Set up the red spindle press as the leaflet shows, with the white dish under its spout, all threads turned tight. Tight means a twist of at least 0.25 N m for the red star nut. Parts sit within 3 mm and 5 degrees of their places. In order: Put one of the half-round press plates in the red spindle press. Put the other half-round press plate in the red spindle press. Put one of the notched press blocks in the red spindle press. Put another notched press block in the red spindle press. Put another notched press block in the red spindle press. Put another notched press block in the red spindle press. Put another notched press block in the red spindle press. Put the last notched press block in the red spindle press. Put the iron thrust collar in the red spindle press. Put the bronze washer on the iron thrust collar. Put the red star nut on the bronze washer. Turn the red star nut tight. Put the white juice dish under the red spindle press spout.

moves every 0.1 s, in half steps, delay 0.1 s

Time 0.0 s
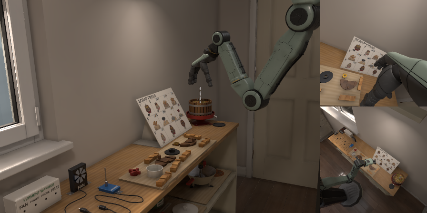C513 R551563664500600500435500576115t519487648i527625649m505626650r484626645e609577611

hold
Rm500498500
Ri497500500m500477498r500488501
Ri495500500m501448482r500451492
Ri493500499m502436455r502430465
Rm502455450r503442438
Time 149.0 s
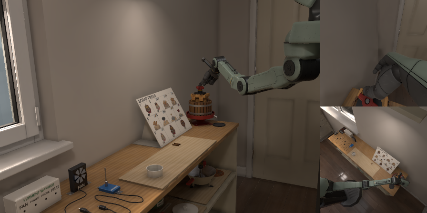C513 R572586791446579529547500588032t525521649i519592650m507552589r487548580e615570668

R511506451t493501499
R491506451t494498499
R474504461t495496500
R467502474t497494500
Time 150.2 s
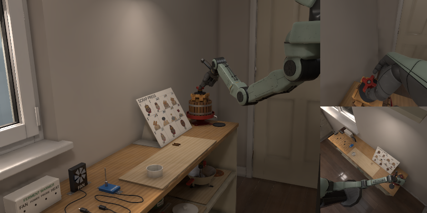C513 R568587780446579529547500588035t518518648i519592650m507552589r487548580e614583662

R491500504t504502501
R488500506t503502500
R488500506t503502500
R488500506t504503500
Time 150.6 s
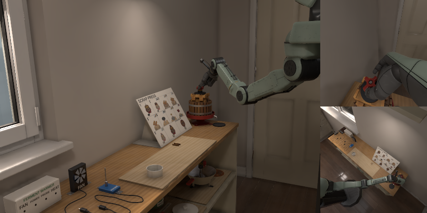C513 R566587781446579529547500588034t518519649i519592650m507552589r487548580e613581662

R488500508
R488500509t505503500
R488500509
R489502512t507504500
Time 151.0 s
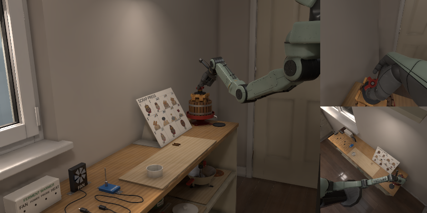C513 R565587782446579529546500589035t516518649i519592650m507552589r487548580e612580663

R489502514t508505500
R489502514t509506500
R490504516t511508500
R490504518t512509500
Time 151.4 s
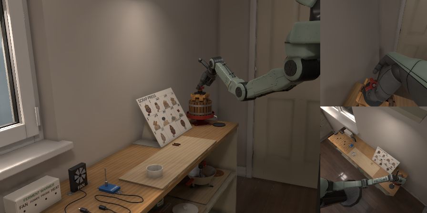C513 R564587783446579528546500589037t514516648i519592650m507552589r487548580e612577664

R490504518t513511500
R492504519t515513500
R493504521t516516500
R496506501500500500500t518518500
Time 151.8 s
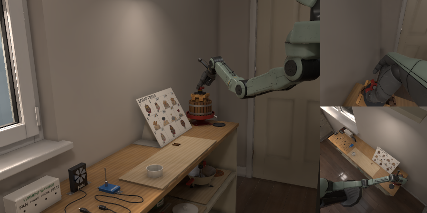C513 R564586785445579528545500589041t513512648i519592650m507552589r487548580e612574665

R497506497t518521500
Rt516520499
Rt514519498
Rt514520498
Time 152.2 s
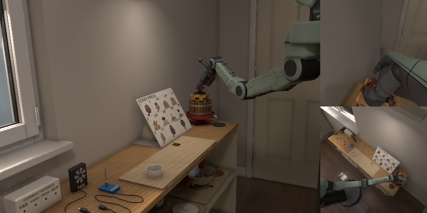C513 R564587784445579526544500590036t519517649i519592650m507552589r487548580e612576665

Rt513520497
R496500509t513520497
R495502503t513521497
R498498502
R500494502t512519497
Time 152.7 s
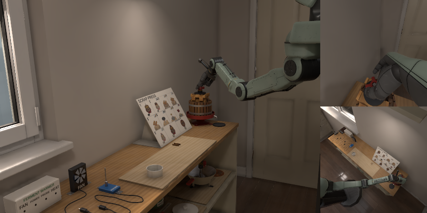C513 R564587783445579526544500590032t521521649i519592650m507552589r487548580e612577664

R502486502t511518497
R503474505
R505464505t509516497
R503468505t499504499
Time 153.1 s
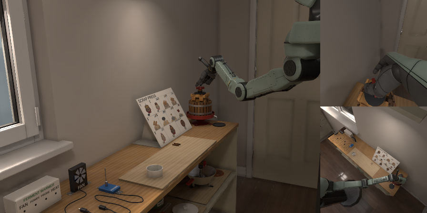C513 R564583783445579528545500590019t530534647i519592650m507552589r487548580e612577664

R500470492t491486502i500501500
R498476473t490480502i500505500
R495486450t493481501i500508500
R486498427t496484500i500510500
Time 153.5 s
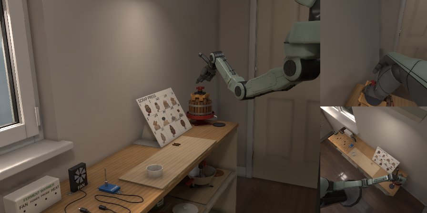C513 R564578779445579528545500589033t522521648i520595650m507553589r487548580e611576665

R479508411t498487500i500510500
R475514404498496500500t499488500i500510500
R472518399498494500500i500507500
R472522399500494500500i500504500
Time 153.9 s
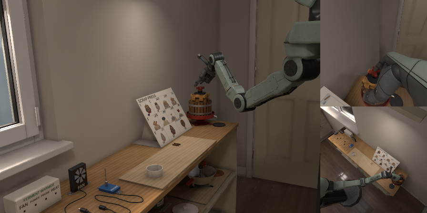C513 R559579759445579528544500590057t520504649i519608650m507553589r487548580e609590656

R471522401500494502500
R471522401498492502500t500499500
R471524401498492500500
R471526401498492500500
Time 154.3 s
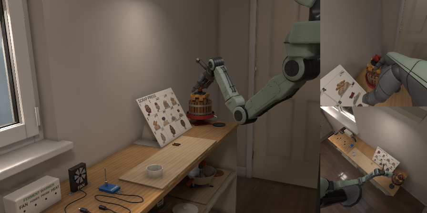C513 R553584737443578526541500591061t519502649i519610650m507553589r487548580e606603644

R471528401498492500500
R471528401498492500500
R469526401500492502500
R469526401500492502500
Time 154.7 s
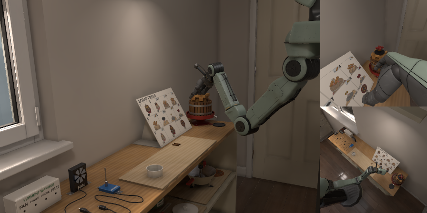C513 R547590715442578523536500593061t519501649i519610650m507553589r487548580e605614631

R469528403498492500500
R469528403498494500500
R469528403500494500500
R469528401500492500500
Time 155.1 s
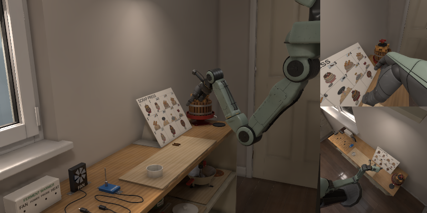C513 R540595694440578520532500595061t519501649i519610650m507553589r487548580e604622617

R471530403498492502500
R471530403498492502500
R471528403500494500500
R468528405500494500500
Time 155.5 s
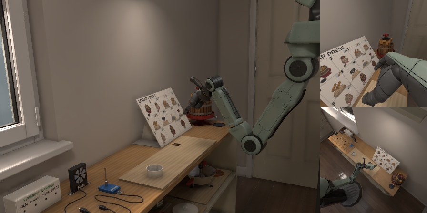C513 R533602672439577517527500596061t519501649i519610650m507553589r487548580e606628604

R468530405498492502500
R470530405498492502500
R470528405500492500500
R470528405500494500500
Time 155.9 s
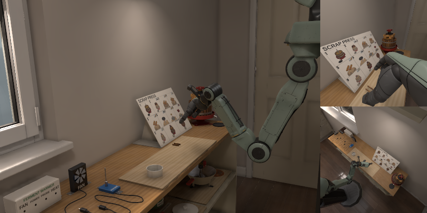C513 R526608650437577515523500597061t519501649i519610650m507553589r487548580e610632591

R470530405500494502500
R470530405500492502500
R470528405498492502500
R470530405498492500500
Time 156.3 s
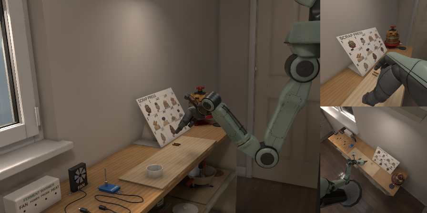C513 R520615629436576512518499598061t519501649i519610650m507553589r487548580e614635582

R470530405500492500500
R470530407500494502500
R470530407498494502500
R470530405498492500500
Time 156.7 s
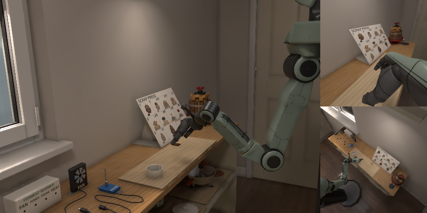C513 R513621608435576509514499599061t519501649i519610650m507553589r487548580e616635575

R470530405
R470530407500496502500
R469528409500496502500
R472528414498496500500
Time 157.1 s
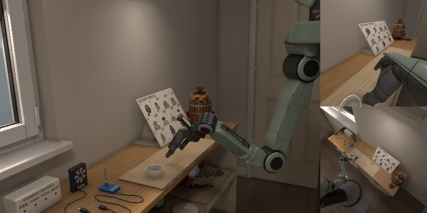C513 R505629584434575507510499599061t519501649i519610650m507553589r487548580e614634568

R479522430
R486514454
R491508475
R496502491
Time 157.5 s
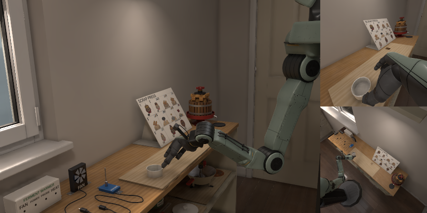C513 R502633573435575506510500600061t519501649i519610650m507553589r487548580e611633564

hold
hold
hold
hold
hold
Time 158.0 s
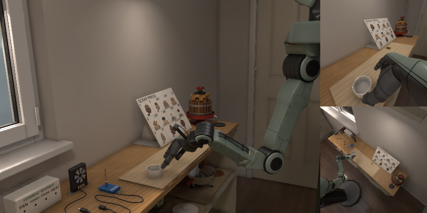C513 R501633572435575506509500600061t519501649i519610650m507553589r487548580e611633564

hold
R488508499
R474518498500498500500
R466526496
R464532498500496500500
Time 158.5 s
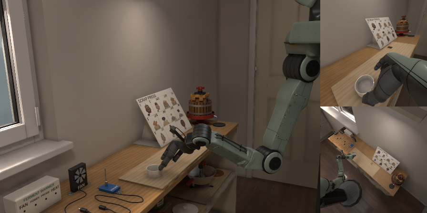C513 R498635572435575505508500600061t519501649i519610650m507553589r487548580e609632563

R470530497
R480522498t500503500
R488516499t500506500i500496500
R492514500
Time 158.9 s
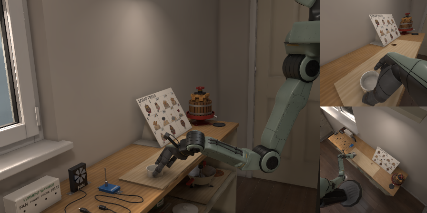C513 R491642571435576504507500600058t519504649i519609650m507553589r487548580e607631563

Rt500506500i500496500
Rt500505500i500496500
Rt500505500i500496500
Rt500504500i500496500
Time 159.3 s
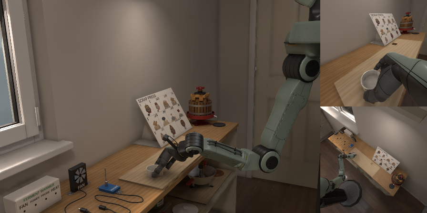C513 R491643571434575504507500600049t520510649i520604650m507553589r487548580e606631563

Rt500505500i500496500
Ri500496500
Rt500500501i500501500
Rt500504500i500496500m500500499r500500499
Rt501510500i501491500m501500496r500500496
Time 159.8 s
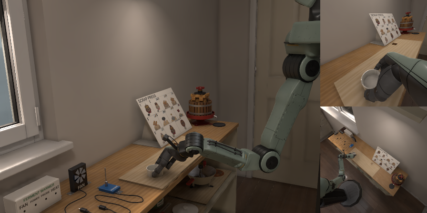C513 R491643571434575504507500600045t520513649i519601650m507553589r487548580e606631563

Rt500513499i501487500
R502498502i501488499m500500496r500500496
R508488512t500513499i501487499m500500496r500500497
R516478528m500500496r500500497
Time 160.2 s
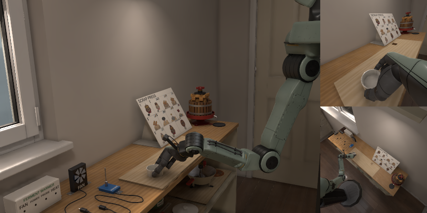C513 R491642571435575504507500600043t519514649i520600650m508553585r487549576e607631563

R531474552m500500496r500501497
R545478574m500500496r500501497
R552484588
R553488590m500500497r500501497
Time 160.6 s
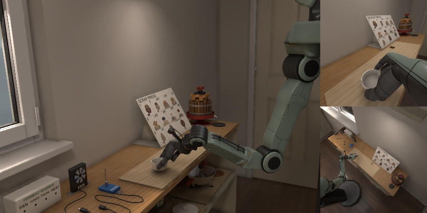C513 R497638582435576504507500600043t519514649i520600650m508553580r487549572e612634568

R555490590
R555492590m500501498r500501497
R553496590
R553498590502500500500
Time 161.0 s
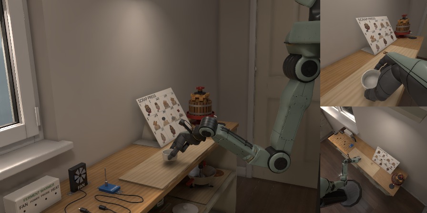C513 R510635603435576504506501600043t519514649i520600650m508553577r486550568e623637575

R555498590
R555496590500500500500
R553498590
R553500590502500500500
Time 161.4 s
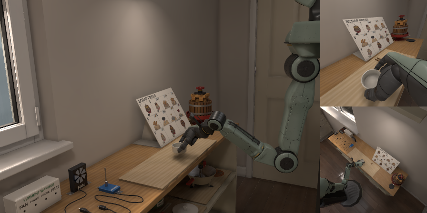C513 R522635623434576503505501600043t519514649i520600650m508554576r487551567e634639578

R556500589
R555500590
R555500590
R555500590500500500500t502513498r500501500
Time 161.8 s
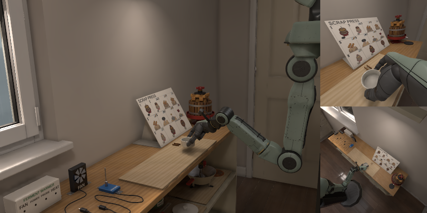C513 R534635643434575503504500600043t519514649i520600650m508554576r487551567e640639578

R553502590
R553502590502500500500
R553502590
R555502590
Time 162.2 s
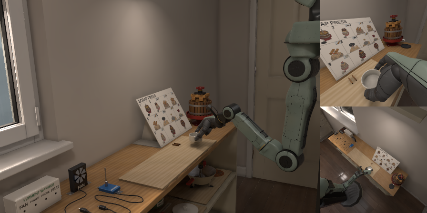C513 R546635663434575502503501600043t520514648i520600650m508554576r486552567e640639581

R555502592500500498500
R553504590
R553502590
R555502590502500500500
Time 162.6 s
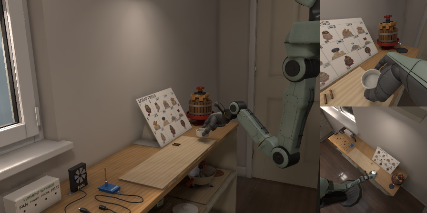C513 R559636683434575501502501600043t520514648i520600650m508554576r486552567e637638588

R555504590
R553504590
R553504590
R555504590500500498500
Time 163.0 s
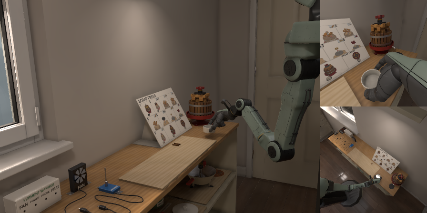C513 R571637704434575501502500600043t520514648i520600650m508554576r486552567e636636601

R553504590
R553504590
R554506588502500500500
R555506590
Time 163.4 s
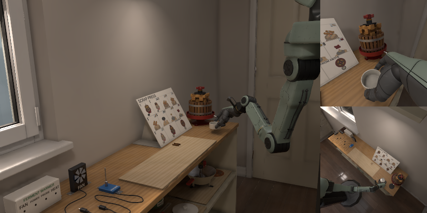C513 R583638724434575500501501600043t520514648i520600650m508554576r486552567e638631616

R555506590
R553506590
R549506583
R543508573500500498500
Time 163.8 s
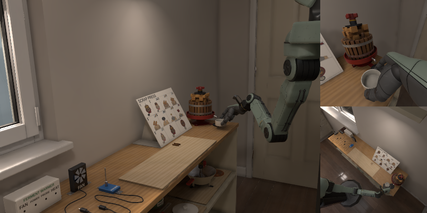C513 R595640744434575500500500600043t520514648i520600650m508554576r486552567e642623632

R531506554t500513499
R517504533
R507504514
hold
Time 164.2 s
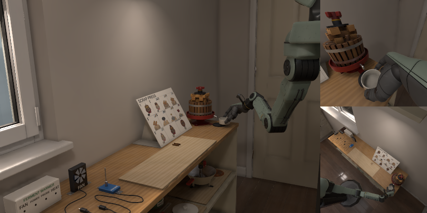C513 R603641757434575499500501600043t520514648i519600650m508554576r486552567e645615642

R498498500
hold
hold
hold
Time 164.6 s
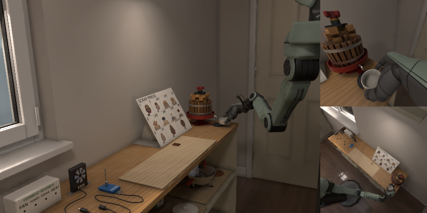C513 R603641757434575500500500600043t520514648i519600650m508554576r486552567e645615642

hold
R491504504
R482508508500500502500
R477506513
R475504513
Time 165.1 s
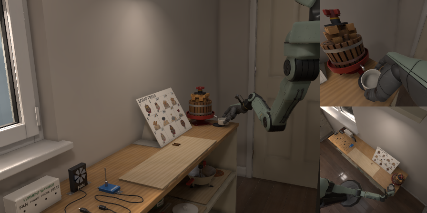C513 R600642759434575500500501600043t520514648i519600650m508554576r486552567e643614644

R477502511
R481500510
R486502507
R491504504t500510500i501490500
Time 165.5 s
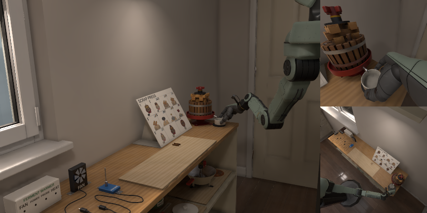C513 R595643761434575500500500600043t520514648i519600650m508554576r486552567e641612646

R495506503t500503500i500497500
R498506500t501500500i500501500
Rt500499500
R500500500i500501500
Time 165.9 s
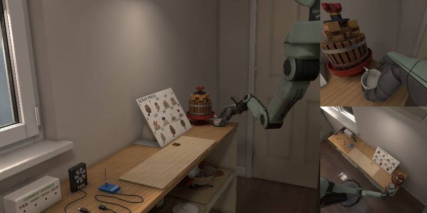C513 R595644762434575500500500600045t520513648i519601650m508554576r486552567e641612646

Rt500499500
Rt500497500i500503500
Rt500492500i500506500m500499504r500499503
Ri500506500m500499508r500499506
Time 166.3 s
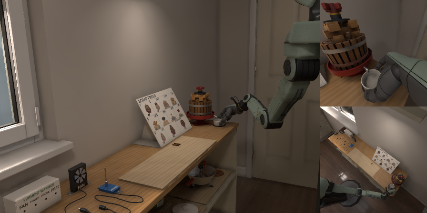C513 R595644762434575500500500600049t519511649i519604650m508554576r486552567e641612646

Ri500503500m500498509r500499506
Rm500500507r500499507
R502498498m500500505r500499506
R512490501r500498505
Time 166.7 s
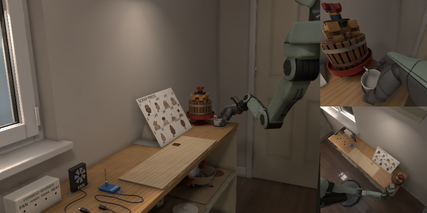C513 R595644762434575500500500600057t519504649i519608650m508552587r487550577e641612646

R526480502m500500502
R543464501
R555452502t500498500i500502500
R563442504t500495500i500505500
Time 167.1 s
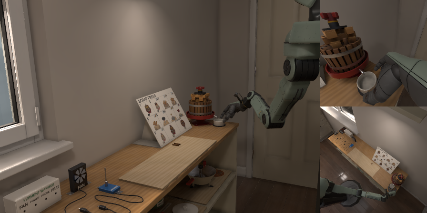C513 R602638762434575500500500600057t519504649i519608650m508552589r487548579e643611646

R565438502t500493500i500507500
R566436500t500494500
R564438500
R560444499
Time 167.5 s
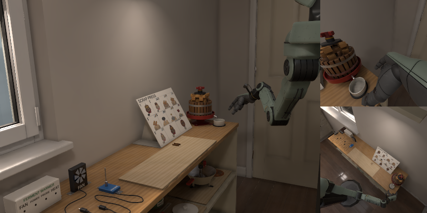C513 R616625762434575500500500600068t519497649i519615650m508552589r487548579e650609649

R552456497
R536474496
R523490497
R511500498
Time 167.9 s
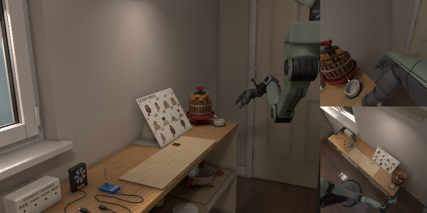C513 R627616762434575500500500600068t519496649i519615650m508552589r487548579e656605651

hold
hold
hold
hold
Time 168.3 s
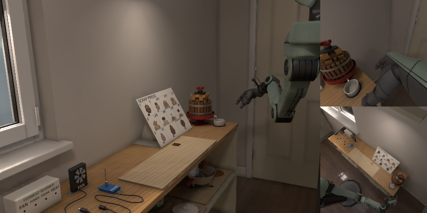C513 R627617762434575500500500600068t519496649i519615650m508552589r487548579e656605651

hold
hold
hold
hold
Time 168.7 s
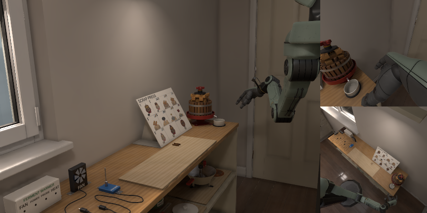C513 R627617762434575500500500600068t519496649i519615650m508552589r487548579e656605651

done
